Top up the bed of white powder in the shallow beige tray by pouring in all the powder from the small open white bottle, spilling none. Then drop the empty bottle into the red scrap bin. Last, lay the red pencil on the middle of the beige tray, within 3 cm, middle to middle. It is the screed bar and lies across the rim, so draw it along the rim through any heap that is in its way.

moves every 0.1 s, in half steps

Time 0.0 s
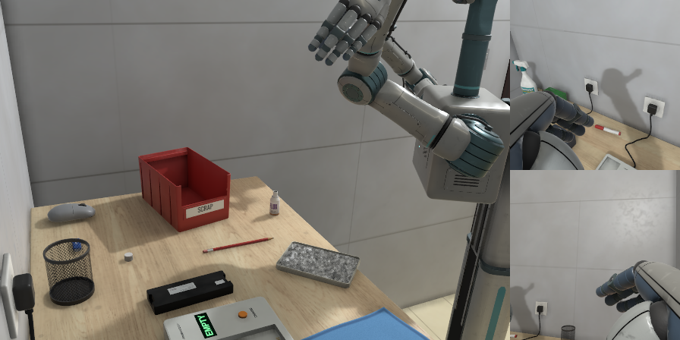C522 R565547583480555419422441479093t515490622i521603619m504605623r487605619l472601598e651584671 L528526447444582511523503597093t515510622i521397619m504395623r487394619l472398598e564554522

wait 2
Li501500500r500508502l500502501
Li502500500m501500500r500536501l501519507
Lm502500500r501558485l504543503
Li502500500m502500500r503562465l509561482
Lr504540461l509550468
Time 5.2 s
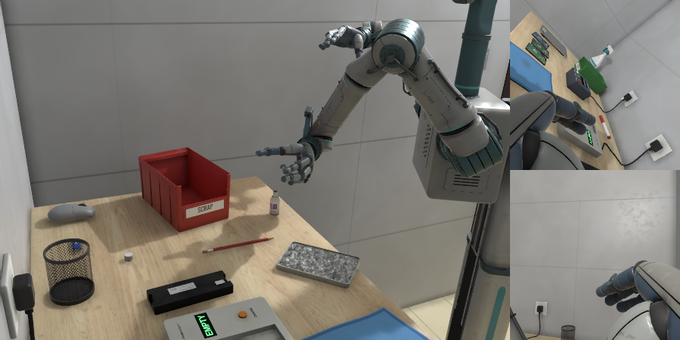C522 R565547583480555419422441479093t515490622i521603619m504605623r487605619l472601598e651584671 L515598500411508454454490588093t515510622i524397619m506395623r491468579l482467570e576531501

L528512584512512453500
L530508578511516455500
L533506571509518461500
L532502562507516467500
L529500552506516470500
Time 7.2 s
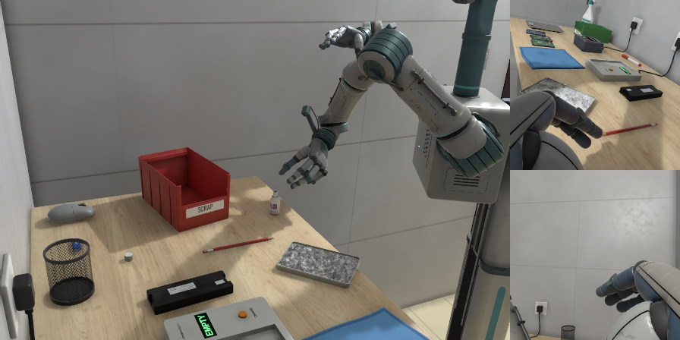C522 R565547583480555419422441479093t515490622i521603619m504605623r487605619l472601598e651584671 L525620530424561479474501597057t515489622i524417623m506416623r491468579l482467570e569538504

L477558494t500502500i500502500
L477550494t500502500
L480542495t500500499
L490522499t500499500i499500500m500502500
L498506499t500489499i499504500m500506499r500501497l501501498
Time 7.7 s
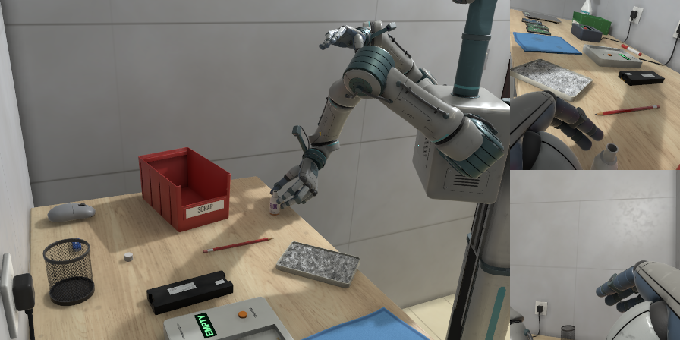C522 R565547583480555419422441479093t515490622i521603619m504605623r487605619l472601598e651584671 L520632529424561479474500597054t515488622i524418623m506419623r491468579l482467570e564546506

Lt500497500i499500500m500502500r500500499l501500500
Lt501488498i500505500m500505499r500501496l501501498
L498502499t500504500i501497500m500498500r500500501l500500502
L495508496t500501500i501500500m501500500r500500499l500500501
L492514493t499505501m500497501r500500501l500499502
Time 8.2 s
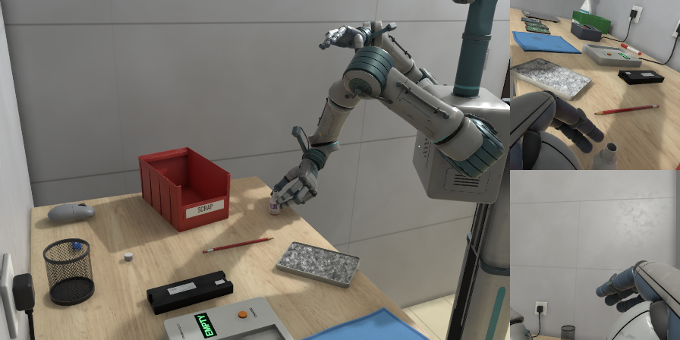C522 R565547583480555419422441479093t515490622i521603619m504605623r487605619l472601598e651584671 L520633529424562479474500597047t515483621i524419623m506422623r491469578l482468570e563547506

L492516493t500499500i500501500m500501500
L491518495t500501500i500501500m500499500
L491516495t500497500i500499500m500502500
L491514495t500493499i499501500m500504499r500501497l501500498
L495510496t500499500i500498500m500501500r500500499l500500501
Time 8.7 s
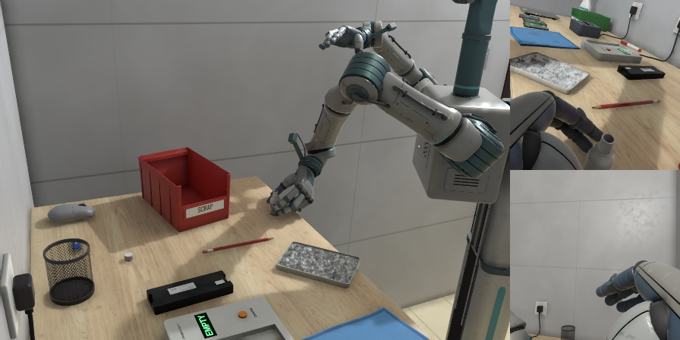C522 R565547583480555419422441479093t515490622i521603619m504605623r487605619l472601598e651584671 L517637527424562479474500597044t515481622i524420623m506423623r491469578l482468570e561550506

Lt500496500i500501500m500502500r500500498l501500499
L500500500t500505501i500501500m500497501r500499501l500500502
Lt500498500m500504500
Lt500497500m500505500r500500501
Li500502500
Lt500496500m500505500
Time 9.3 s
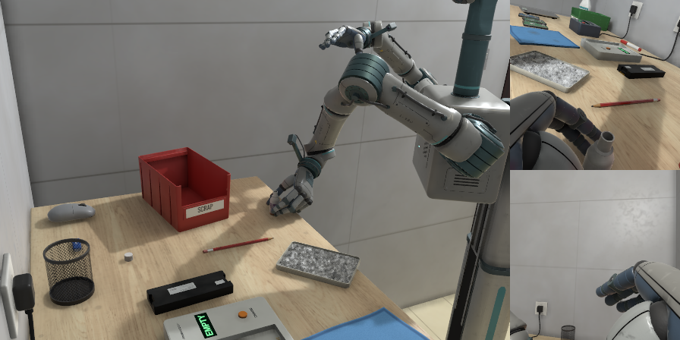C522 R565547583480555419422441479093t515490622i521603619m504605623r487605619l472601598e651584671 L517638527424562479474500597038t515477622i523421623m506428623r491469579l482468571e561550506

Lt500497500m500505500
Lt500497500i500506500m500505500
Lt500497500i500508500m500505500
Lt500497500i500508500m500505500
Lt500497500i500508500m500505500
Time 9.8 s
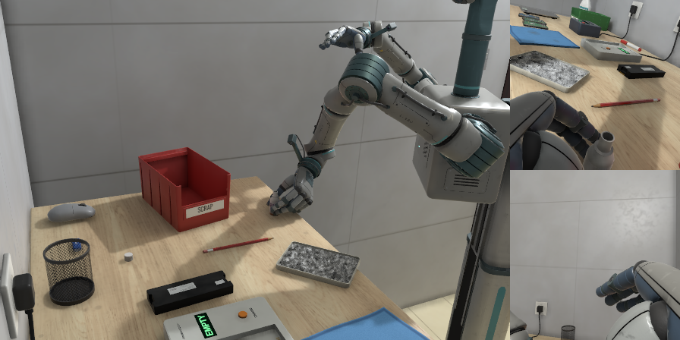C522 R565547583480555419422441479093t515490622i521603619m504605623r487605619l472601598e651584671 L517638527424562479474500597026t515473622i524429623m506435623r491469579l482468571e561550506

Lt500496500i500508500m500505500
Lt499501500i500508499m500500499
Li500507499
Li500505499m500500499
hold
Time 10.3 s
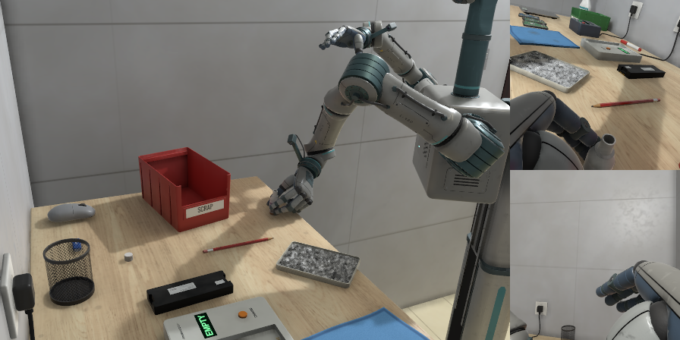C522 R565547583480555419422441479093t515490622i521603619m504605623r487605619l472601598e651584671 L517638527424562479474500597021t515474622i524440622m506436622r491469579l482468571e561550506

Lt500496499i500499500r500500499
Lt501491498i499501500m500503499r500501497l501500498
Lt501486496i499503499m500505498r500501496l502501496
Lt501486496i499505499m500506498r500501496
Li499506499r500501496l502501496
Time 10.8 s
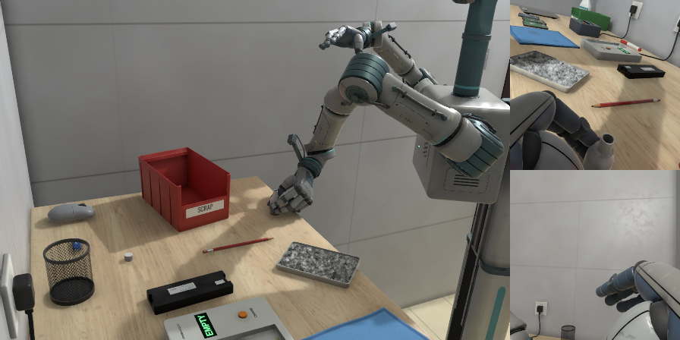C522 R565547583480555419422441479093t515490622i521603619m504605623r487605619l472601598e651584671 L517638527424562479474500597017t515471621i523440622m507437622r492469576l483469567e561550506

Lr500501496l502500496
Lt501486496m499506498r500501496l501501496
Li500506499m499506498r500501496l501501496
Lr500501496l501501496
Lt501485496m500507498r500501496
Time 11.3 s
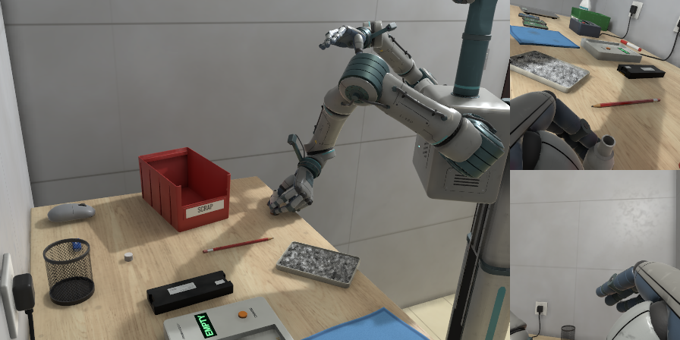C522 R565547583480555419422441479093t515490622i521603619m504605623r487605619l472601598e651584671 L517638527424562479474500597017t515472622i524442622m506438622r492471570l484470561e561550506

Lr500501496
Li499506498r500501496l500499499
hold
Lt501484495m499507498r500500496l500499499
Ll500499499
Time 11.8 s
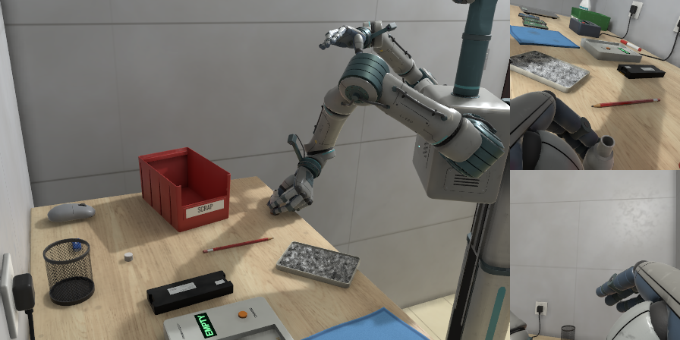C522 R565547583480555419422441479093t515490622i521603619m504605623r487605619l472601598e651584671 L517638527424562479474500597016t515471622i524443622m506438623r492472567l483470558e561550506

Lt501488497i499503500m500505499
Lr500499497
Lm500506498
Li499505499
hold
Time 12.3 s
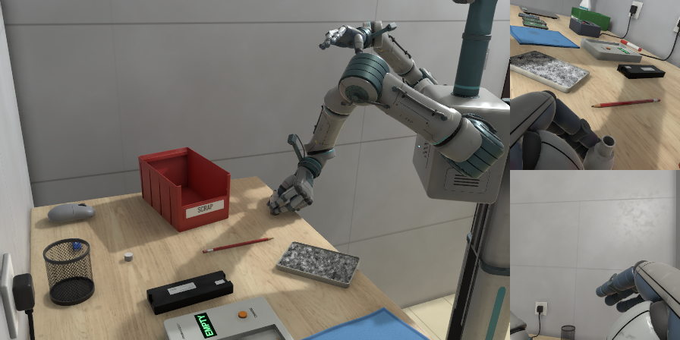C522 R565547583480555419422441479093t515490622i521603619m504605623r487605619l472601598e651584671 L517638527424562479474500597016t515471622i524442622m507438623r492471564l483469556e561550506

hold
hold
hold
hold
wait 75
L501484498
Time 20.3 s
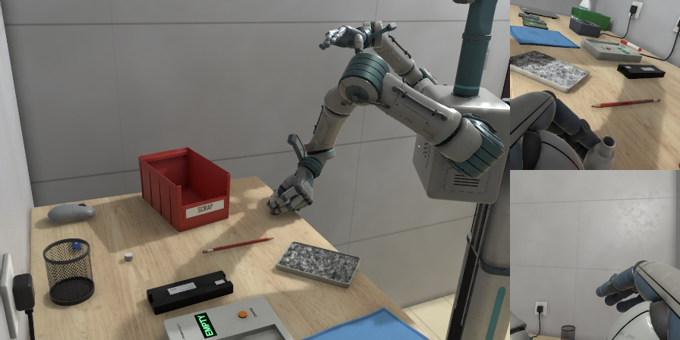C522 R565547583480555419422441479093t515490622i521603619m504605623r487605619l472601598e651584671 L517638527424562479474500597016t515472623i524442622m506438623r492471564l483469556e561550506

L503468492502500501500
L506458483510498497500
L510456472517496493500
L511462462524496491500
L514472458529494491500
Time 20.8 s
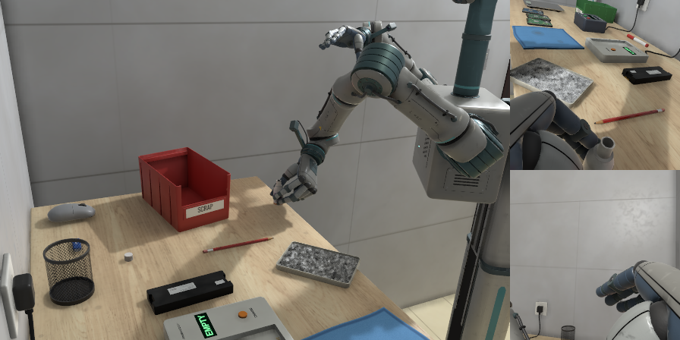C522 R565547583480555419422441479093t515490622i521603619m504605623r487605619l472601598e651584671 L519628522427567486472490596016t515472623i523442622m506438623r492471564l483469556e565543491

L516482453531494490500
L518486449534494488500
L519492445534494488500
L521496439531494490500
L521500438531494490500
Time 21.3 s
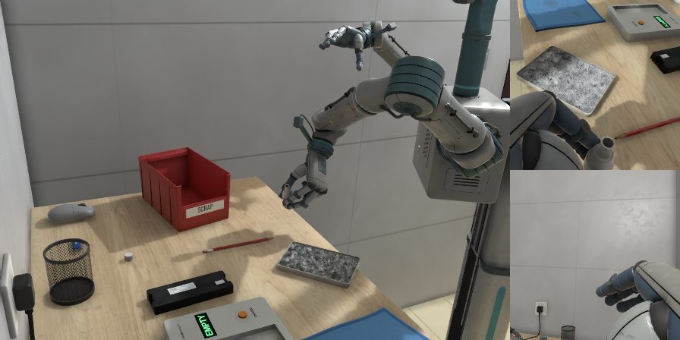C522 R565547583480555419422441479093t515490622i521603619m504605623r487605619l472601598e651584671 L525625508434575503465465587016t515472623i523442622m506438623r492471564l483469556e576545460

L523504438532494488500
L523510438532494488500e571572393
L522512436531494490500
L521514438531494490500
L521516444531494490500t501486496i499505499m500506498e580640428
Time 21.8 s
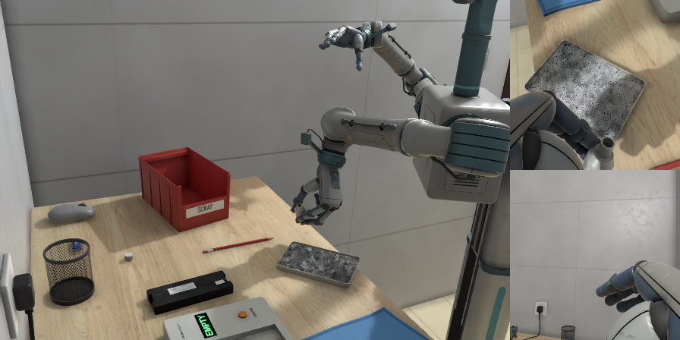C522 R565547583480555419422441479093t515490622i521603619m504605623r487605619l472601598e651584671 L531627492441577524456445571016t515472623i523442622m506438623r492471564l483469556e597566432

L519520450531494490500t501485495m500507497
L517522451529494489500t501483495i499506498m499508497
L514520458525494489500
L512518464518494491500
L507512479508496496500
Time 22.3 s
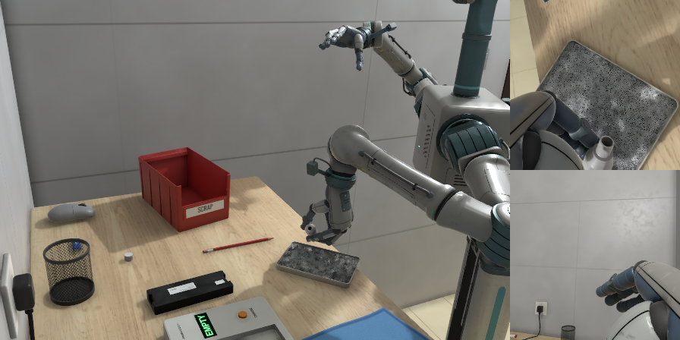C522 R565547583480555419422441479093t515490622i521603619m504605623r487605619l472601598e651584671 L536632481446574541448433553015t516471623i523443622m506439623r492471564l483469556e614600426

L503504492503498499500t501485496i499505499m500507498
Lt500487496i499504499m500506498
hold
Lm500507498
hold
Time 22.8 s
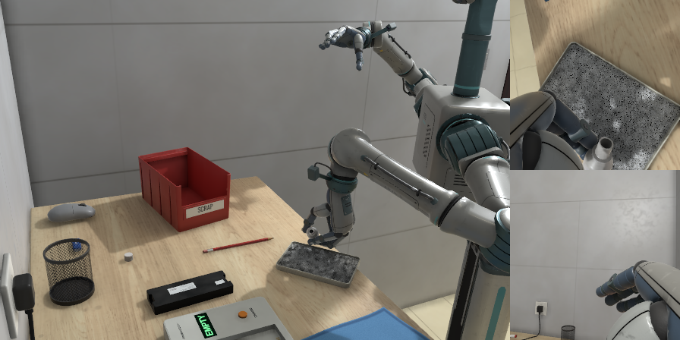C522 R565547583480555419422441479093t515490622i521603619m504605623r487605619l472601598e651584671 L536633480446573542448432552016t515471623i523443622m506438623r492471564l483469556e615602426

hold
hold
hold
hold
hold
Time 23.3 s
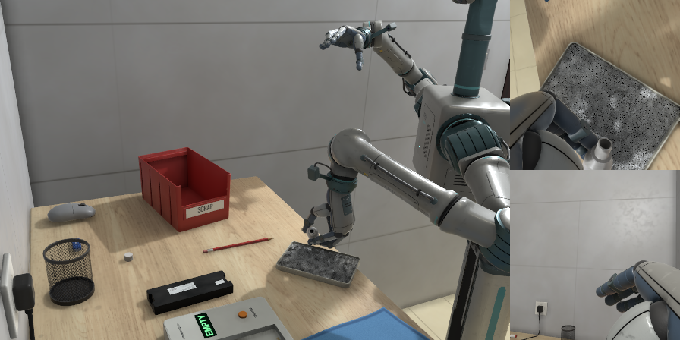C522 R565547583480555419422441479093t515490622i521603619m504605623r487605619l472601598e651584671 L536633480446573541448432552016t515471623i523443622m507438624r492471564l483469556e615602426

hold
hold
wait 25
L499500502511498498500
L499500504525496494500
L497500503532494494500e520530505
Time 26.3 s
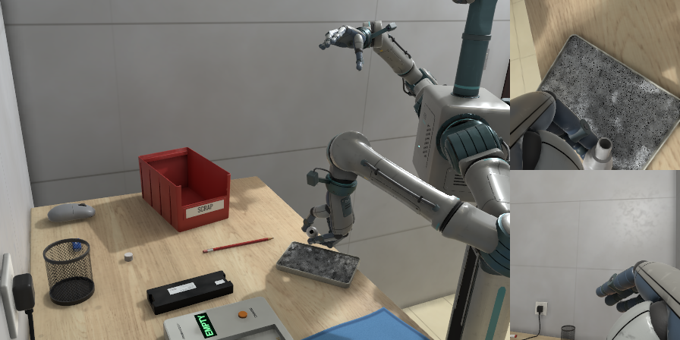C522 R565547583480555419422441479093t515490622i521603619m504605623r487605619l472601598e651584671 L536633481447569549445428542016t515471623i523443622m507438624r492471564l483469556e616605426

L497500503536494493500
L499502504537494492500e521530507
L497500503538494494500
L497500501538494494500
L497498501537494496500
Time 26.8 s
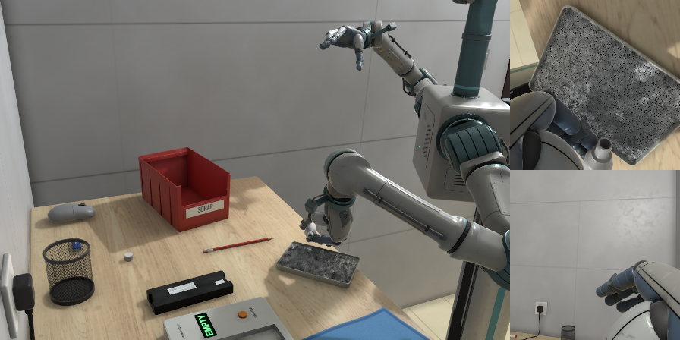C522 R565547583480555419422441479093t515490622i521603619m504605623r487605619l472601598e651584671 L535632482447552567439422512016t515471623i523443622m507438624r492471564l483469556e621614429

L497498501535494495500e517528512
L497498501538494494500e518518508
L498498499537494496500
L498498499535494497500
L499498497530494498500
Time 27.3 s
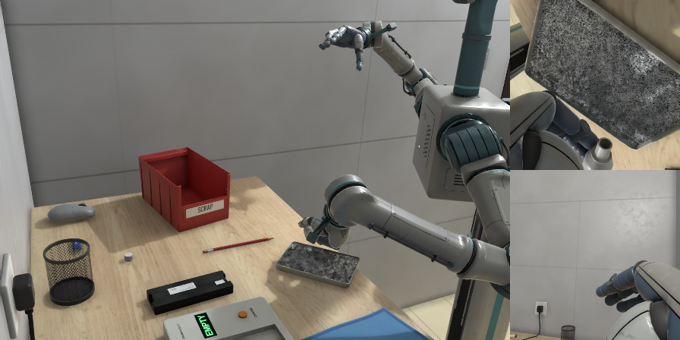C522 R565547583480555419422441479093t515490622i521603619m504605623r487605619l472601598e651584671 L535631483444529578436425483016t515471623i523443622m507438624r492471564l483469556e625621433

L499498497528494497500
L498496499524496498500e510512508
L498496499522496499500e511500499
L499496497519496500500
L499498496517498500500
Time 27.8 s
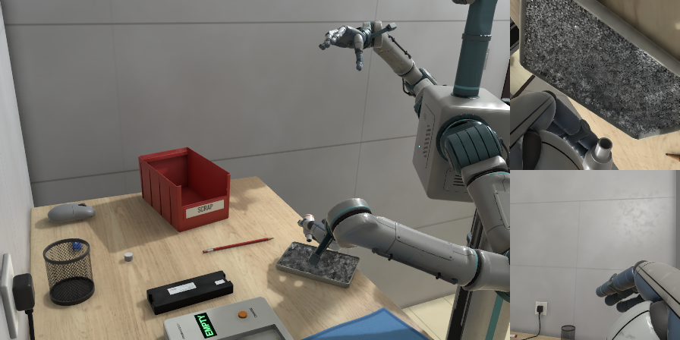C522 R565547583480555419422441479093t515490622i521603619m504605623r487605619l472601598e651585671 L534629482441513580436431465016t515471623i523443622m507438624r492471564l483469556e628625435

L499496497515498499500
L500498500515498499500e509506505
L500496500517496500500e510500501
L501496498517496500500
L499494497515498499500e508502503
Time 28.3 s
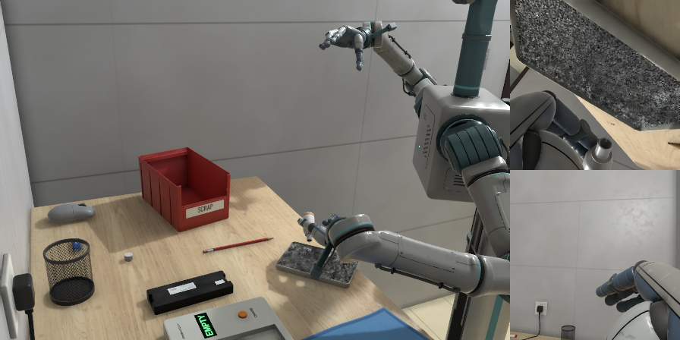C522 R565547583480555419422441479093t515490622i521603619m504605623r487605619l472601598e651584671 L534628482439502580437438453016t515471623i523443622m507438624r492471564l483469556e630627437

L499494497515498499500
L499494497515498499500e508500501
L501494498516498501500
L501494498516496501500e508500501
L501492498515496499500
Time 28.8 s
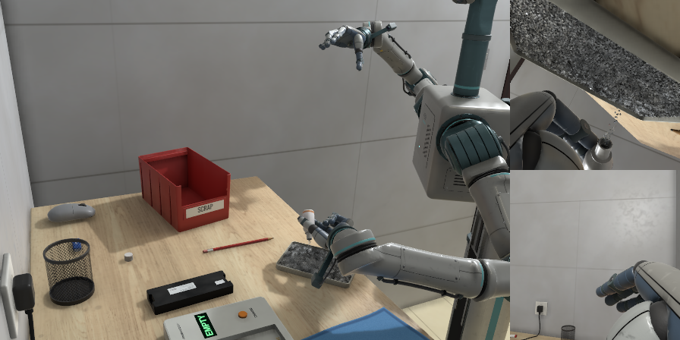C522 R565547583480555419422441479093t515490622i521603619m504605623r487605619l472601598e651584671 L534625481437490577438446443016t515471623i523443622m507438624r492471564l483469556e632627437

L499490496515498499500e506500502
L499490496516498501500e506500502
L501492498516498501500e508500501
L501492498515496501500e508502503
L499488497515496501500e506504502
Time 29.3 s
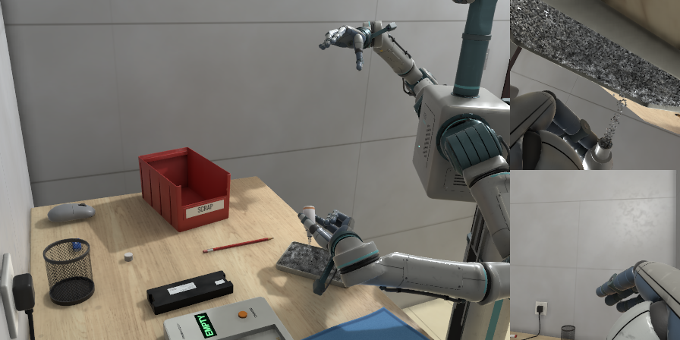C522 R565547583480555419422441479093t515490622i521603619m504605623r487605619l472601598e651584671 L534622480436479573440454434016t515471623i523443622m507438624r492471564l483469556e634627438

L499486497517498500500e506502502
L499486496519498500500e505504504
L499484496518496502500e507502504
L501484496518496502500e508500501
L501482496521496501500e510494497
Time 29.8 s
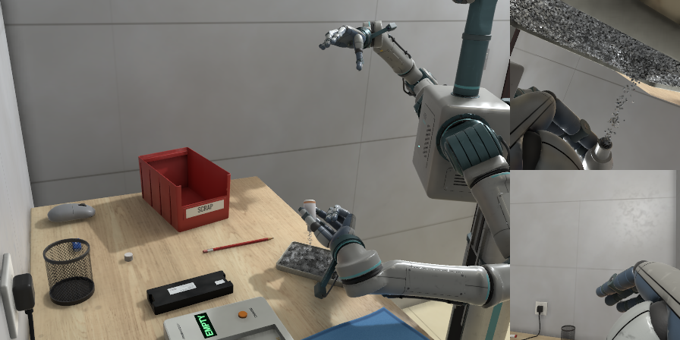C522 R565547583480555419422441479093t515490622i521603619m504605623r487605619l472601598e651584671 L534618479434466567443466426016t515471623i523443622m507439624r492471564l483469556e635628438

L499480496521496501500e507496498
L499476496521496501500e507502504
L501478496521496501500e507504504
L501480496522496503500e506500500
L501482496520496503500e506502502
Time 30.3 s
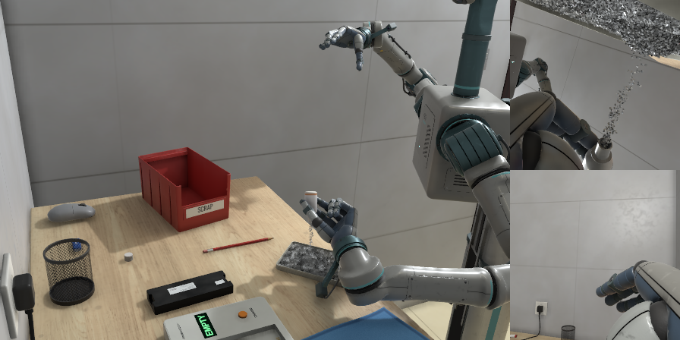C522 R565547583480555419422441479093t515490622i521603619m504605623r487605619l472601598e651584671 L534611477432452556446480418016t515471623i523443622m507439624r492471564l483469556e637628438

L499482496516498501500e503510510
L501490498510498501500
L500496500
hold
hold
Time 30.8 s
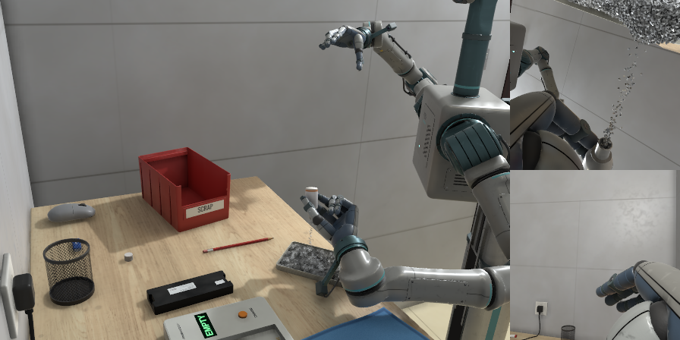C522 R565547583480555419422441479093t515490622i521603619m504605623r487605619l472601598e651584671 L534609477432449552447485417016t515471623i523443622m507439624r492471564l483469556e638629440

hold
hold
hold
hold
hold
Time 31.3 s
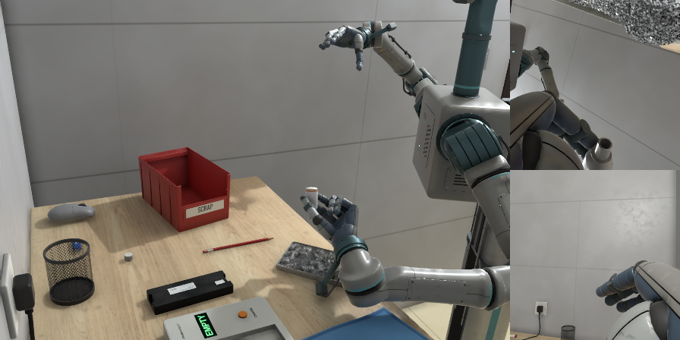C522 R565547583480555419422441479093t515490622i521603619m504605623r487605619l472601598e651584671 L534609477432449552447485417016t515471623i523443622m507439624r492471564l483469556e638629440

hold
hold
hold
hold
hold
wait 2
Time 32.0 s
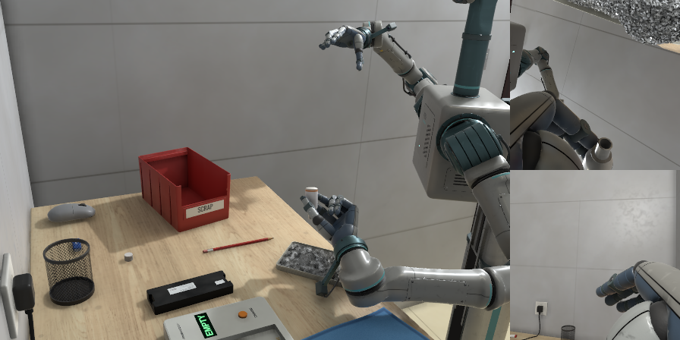C522 R565547583480555419422441479093t515490622i521603619m504605623r487605619l472601598e651584671 L534609477432449552447485417016t515471623i523443622m507439624r492471564l483469556e638629440

L491484508499498489500
L480468516501494479500
L475462523501492473500
L472464526502490469500t501484496i500506499m499508497
L467466527501488466500t501483494i499506498
